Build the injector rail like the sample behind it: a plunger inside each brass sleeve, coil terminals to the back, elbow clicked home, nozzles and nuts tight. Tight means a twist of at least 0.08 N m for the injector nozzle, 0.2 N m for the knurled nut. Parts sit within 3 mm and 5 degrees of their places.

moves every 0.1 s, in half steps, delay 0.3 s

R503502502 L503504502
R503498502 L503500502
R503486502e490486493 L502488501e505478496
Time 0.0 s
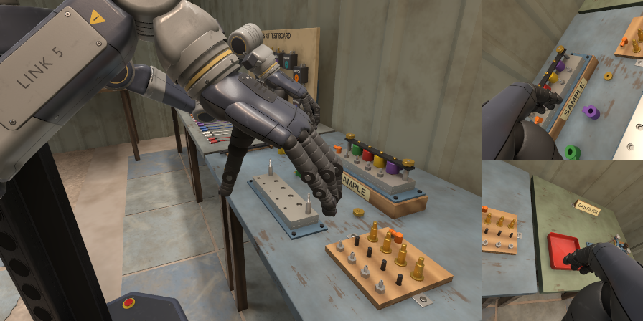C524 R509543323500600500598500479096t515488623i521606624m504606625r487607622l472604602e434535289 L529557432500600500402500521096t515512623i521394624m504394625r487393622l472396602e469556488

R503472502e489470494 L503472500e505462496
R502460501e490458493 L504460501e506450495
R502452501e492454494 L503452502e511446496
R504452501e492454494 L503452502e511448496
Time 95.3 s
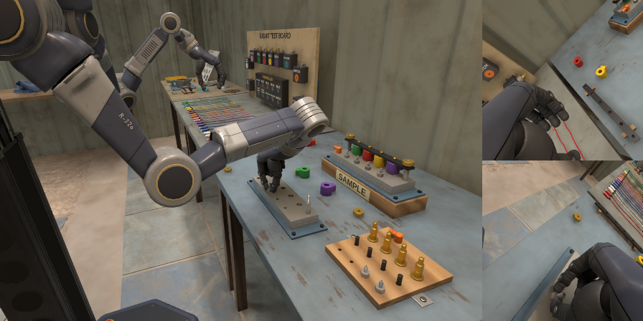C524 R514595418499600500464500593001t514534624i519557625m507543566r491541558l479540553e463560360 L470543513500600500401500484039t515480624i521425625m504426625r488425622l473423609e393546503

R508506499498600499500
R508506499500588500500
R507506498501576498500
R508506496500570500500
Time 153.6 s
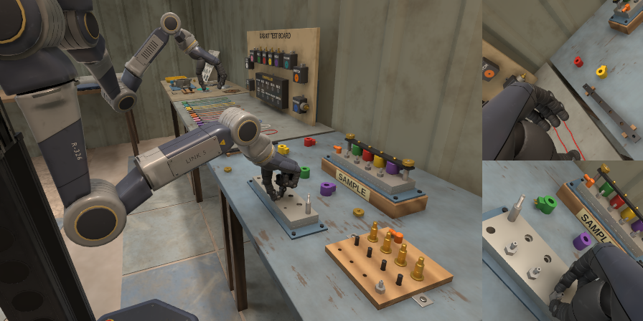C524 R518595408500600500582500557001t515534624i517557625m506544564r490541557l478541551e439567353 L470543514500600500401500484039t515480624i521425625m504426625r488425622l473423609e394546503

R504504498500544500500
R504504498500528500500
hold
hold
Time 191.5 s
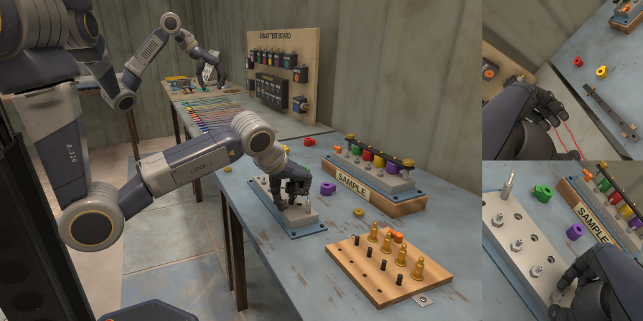C524 R522595398500600500562500579011t514529624i515564625m507545568r490540559l479539554e446566349 L470543513500600500401500484039t515480624i521425625m504426625r488425622l473423609e394546503

R502506501500386500500r500500502
R502506501500386500500
R503506500499388502500m500499501
R504506498499388502500t499500500
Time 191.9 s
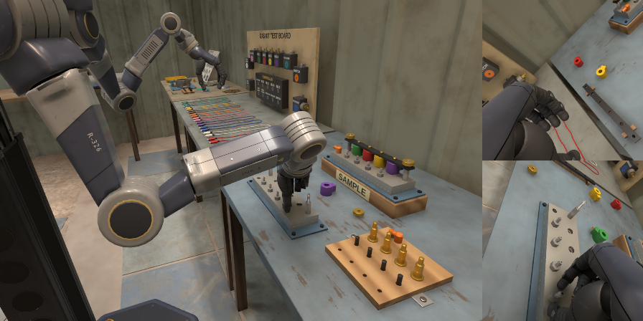C524 R522595398500600500483500599011t515529624i515564625m507544571r490541563l478539557e468558345 L470543513500600500401500484039t515480624i521425625m504426625r488425622l473423609e394546503

R506506499500388500500
R507506500502400501500
R507506500502440501500m500500501r500500501l501500501
R507506500500480500500t501500500m500500502
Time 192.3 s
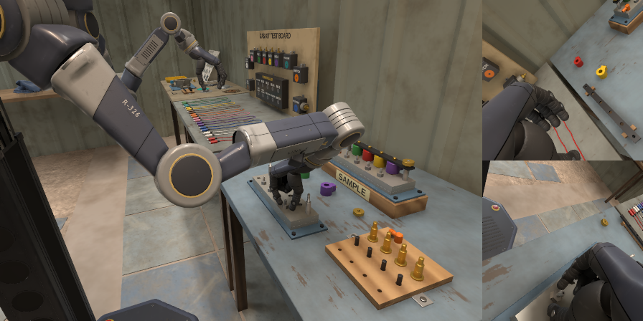C524 R522595398500600500415500553010t515529624i515564625m507543572r490540564l478539558e487544352 L470543514500600500401500484039t515480624i521425625m504426625r488425622l473423609e393546503

Ri500501500r500500502l500500502
Rl500500501
Rt500505500i500496500l500500501
Ri500496500
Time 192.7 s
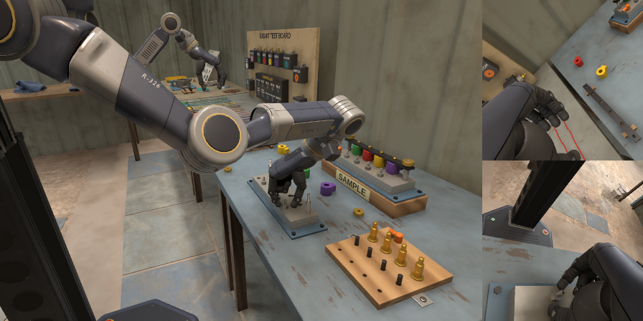C524 R522595398500600500402500518010t515529624i515564625m507543573r490540565l479539558e491540356 L470543514500600500401500484039t515480624i521425625m504426625r488425622l473423609e393546503

Rt500505500i500496500
Rt500505500i500499500
Rt500504500i500501500
Rt500501500i500499500
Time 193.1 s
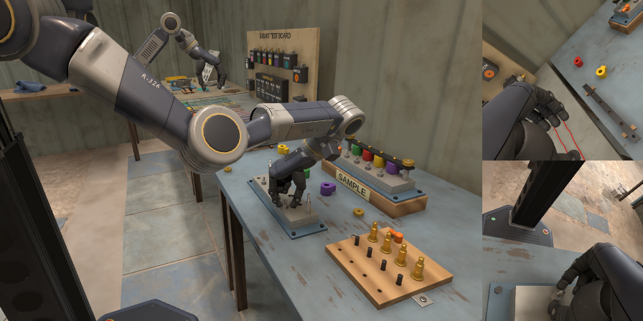C524 R522595398500600500402500519005t515533624i515562625m507543574r490540566l479539560e491540356 L470543514500600500401500484039t515480624i521425625m504426625r488425622l473423609e393546503

Rt500506498i501492498m500500499r500500499l500500499
Rt501511496i502487496m500500497r500500497l501500497
R504506501500510500500t502515494i503484494
R504506501500550500500m500500497r500500497
R506506499502590501500t502516494i502486495m500500497r500500497l501501497
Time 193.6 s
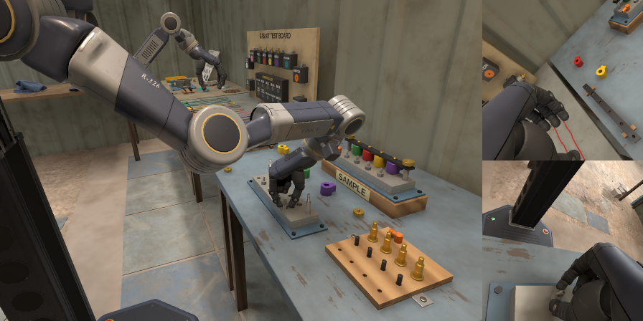C524 R522595398500600500402500519002t515535624i515561625m507543573r490540566l478539559e491540356 L470543513500600500401500484039t515480624i521425625m504426625r488425622l473423609e393546503

R506504499502608501500t502515495m500500497
R504504501499612502500m500500497r500500497
R504504501499612502500m500500497r500500497l500500498e389570468
R504504501500610500500
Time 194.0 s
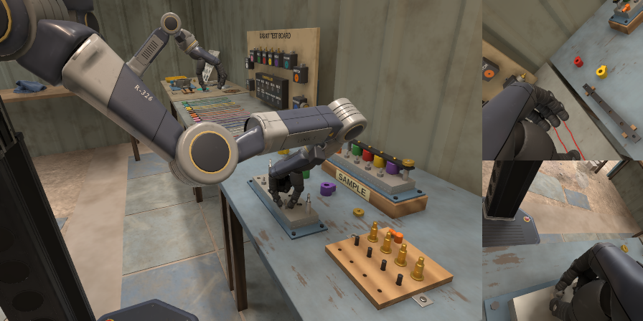C524 R522595398500600500420500560001t515536624i516560625m507543569r490540562l479539556e481550349 L470543514500600500401500484039t515480624i521425625m504426625r488425622l473423609e393546503

R504504501500610500500t502516495m500500497r500501497l500500498
R504504501502612501500
R506506502500612500500
R505506504500610500500t502515495i502487496m500501498r499501499l500501499
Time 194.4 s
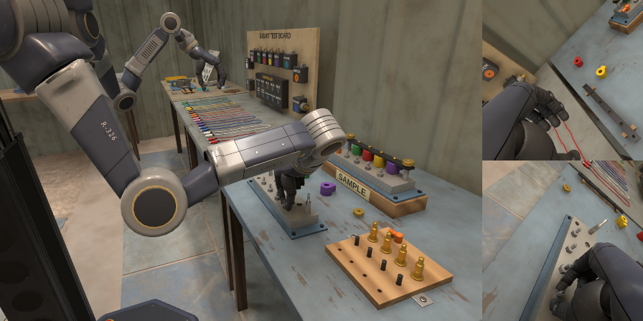C524 R522595397500600500491500600001t515535624i516559625m507543566r490540559l479540553e460562346 L470543513500600500401500484039t515480624i521425625m504426625r488425622l473423609e393546503

R505504504500604500500
R506506502498598499500
R506506502498594499500r500501499l500501499
R506506502498592499500
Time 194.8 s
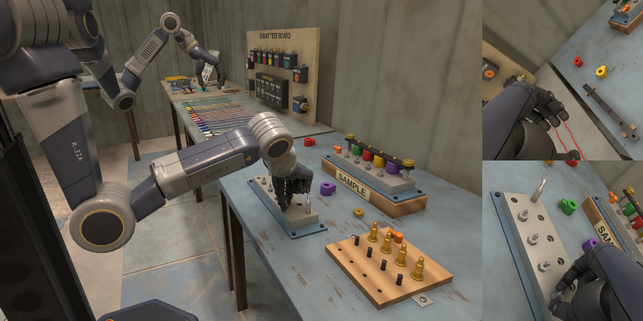C524 R522595397499600500568500573002t515535624i516559625m507544564r490542557l479540552e441567349 L470543513500600500401500484039t515480624i521425625m504426625r488425622l473423609e394546503

R506506502500594500500
R506506502499598502500
R506506502497602500500
R506506502497606500500t506517495r500501500
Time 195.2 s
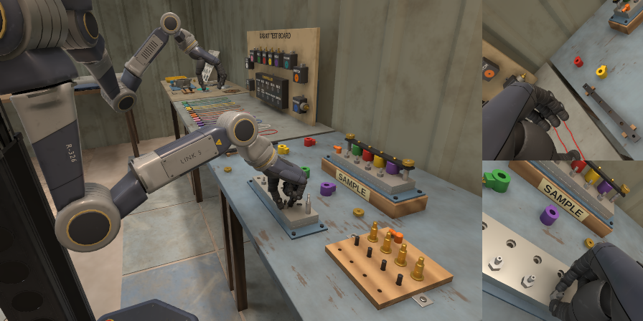C524 R522595397500600501599500511002t515534624i516558625m507544563r490542556l478542551e440567350 L470543514500600500401500484039t515480624i521425625m504426625r488425622l473423609e394546503

R506506502497610500500
R507506500496612502500
R506506502498598503500e558470553
R506506502499556502500t507517494i502489496
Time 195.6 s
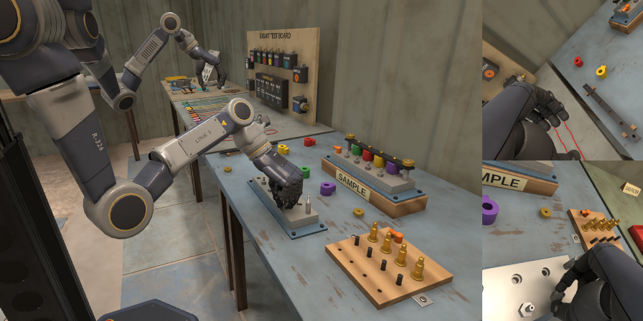C524 R522595397500600502579501438002t512534624i516558625m507544563r490543556l478542551e456563358 L470543514500600500401500484039t515480624i521425625m504426625r488425622l473423609e394546503

R506506502497518500500
hold
hold
R507506500t505511497i501492498
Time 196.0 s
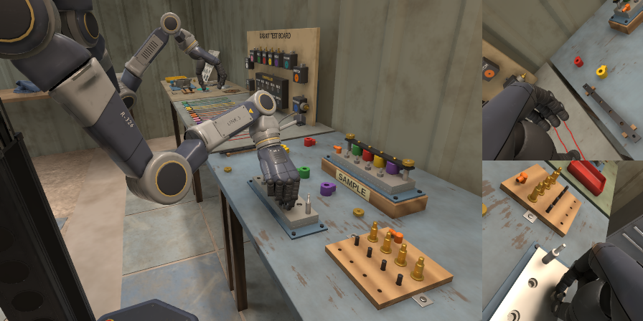C524 R522595397501600501534501406002t512535624i516558625m507544563r490543556l478542551e465559366 L470543514500600500401500484039t515480624i521425625m504426625r488425622l473423609e394546503

R507506500499496502500t501503499i500498499
R507506500499492502500t500499500i500501500
R507506500499484502500t500498500i500503500
R506506502499452502500t500497500i500504500
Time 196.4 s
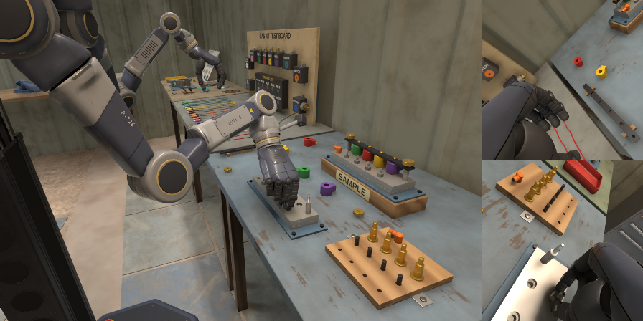C524 R522595397501600501534500406002t513534624i516558625m507544563r490543556l478542551e465559366 L470543514500600500401500484039t515480624i521425625m504426625r488425622l473423609e394546503

R504506501499418502500t501497500i500505500
R502506501499398502500
R502506501497390500500t500498499i499503500
R500506503497390500500
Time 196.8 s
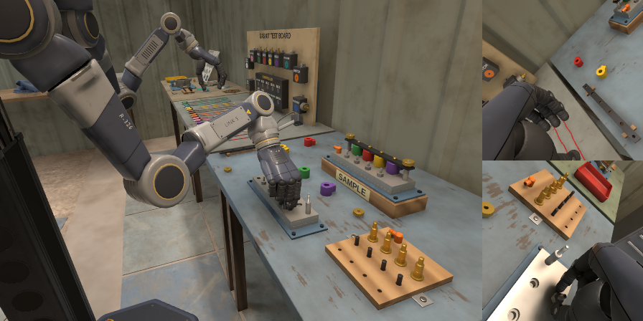C524 R523595397500600501556501417007t512531624i516561625m507544563r490543556l478542551e459562360 L470543514500600500401500484039t515480624i521425625m504426625r488425622l473423609e394546503

R502506504498394499500
R503506502498398499500t499500500
R503506502498404499500
R503506502501406498500t500501501
